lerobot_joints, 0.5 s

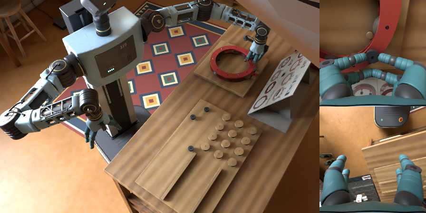R joints 89 72 -69 133 103 -104 -28, 355 -240 214, 0 0 -100, 0 100 0, 112, tips 19 -66 131, 19 66 131, -19 66 131, -19 -66 131. L joints 34 81 -37 60 85 -84 -104, 400 651 50, -1 -1 -100, -18 98 -1, 18, tips 19 17 107, 19 -18 108, -19 -5 107, -19 5 107. Torso joints 639. Base. Camera 1030 -386 1248, -49 31 -81, 62 78 -7
{"right_j1.pos": 88.6, "right_j2.pos": 71.9, "right_j3.pos": -69.1, "right_j4.pos": 132.9, "right_j5.pos": 102.6, "right_j6.pos": -104.2, "right_j7.pos": -27.5, "right_grip.pos": 100, "right_thumb_x.pos": 18.6, "right_thumb_y.pos": -65.9, "right_thumb_z.pos": 131.1, "right_index_x.pos": 18.6, "right_index_y.pos": 65.7, "right_index_z.pos": 131.2, "right_middle_x.pos": -18.6, "right_middle_y.pos": 65.7, "right_middle_z.pos": 131.2, "right_ring_x.pos": -18.6, "right_ring_y.pos": -65.7, "right_ring_z.pos": 131.2, "left_j1.pos": 33.9, "left_j2.pos": 80.5, "left_j3.pos": -36.5, "left_j4.pos": 60.2, "left_j5.pos": 84.9, "left_j6.pos": -84.1, "left_j7.pos": -103.8, "left_grip.pos": 16, "left_thumb_x.pos": 18.6, "left_thumb_y.pos": 16.9, "left_thumb_z.pos": 107.5, "left_index_x.pos": 18.6, "left_index_y.pos": -17.7, "left_index_z.pos": 108.1, "left_middle_x.pos": -18.6, "left_middle_y.pos": -4.9, "left_middle_z.pos": 107.1, "left_ring_x.pos": -18.6, "left_ring_y.pos": 4.7, "left_ring_z.pos": 106.6, "t1.pos": 639.0, "forward.pos": 0.0, "left.pos": 0.0, "turn_left.pos": 0.0}

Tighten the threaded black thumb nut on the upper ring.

{"right_j1.pos": 88.6, "right_j2.pos": 72.0, "right_j3.pos": -69.1, "right_j4.pos": 133.0, "right_j5.pos": 102.7, "right_j6.pos": -104.2, "right_j7.pos": -27.6, "right_grip.pos": 100, "right_thumb_x.pos": 18.6, "right_thumb_y.pos": -65.8, "right_thumb_z.pos": 131.2, "right_index_x.pos": 18.6, "right_index_y.pos": 65.7, "right_index_z.pos": 131.2, "right_middle_x.pos": -18.6, "right_middle_y.pos": 65.7, "right_middle_z.pos": 131.2, "right_ring_x.pos": -18.6, "right_ring_y.pos": -65.7, "right_ring_z.pos": 131.2, "left_j1.pos": 33.5, "left_j2.pos": 80.9, "left_j3.pos": -36.6, "left_j4.pos": 61.5, "left_j5.pos": 85.1, "left_j6.pos": -84.2, "left_j7.pos": -114.2, "left_grip.pos": 3, "left_thumb_x.pos": 18.6, "left_thumb_y.pos": 5.5, "left_thumb_z.pos": 99.5, "left_index_x.pos": 18.6, "left_index_y.pos": 0.2, "left_index_z.pos": 94.0, "left_middle_x.pos": -18.6, "left_middle_y.pos": 9.2, "left_middle_z.pos": 93.7, "left_ring_x.pos": -18.6, "left_ring_y.pos": -9.4, "left_ring_z.pos": 93.5, "t1.pos": 639.1, "forward.pos": -0.1, "left.pos": -0.1, "turn_left.pos": 0.0}
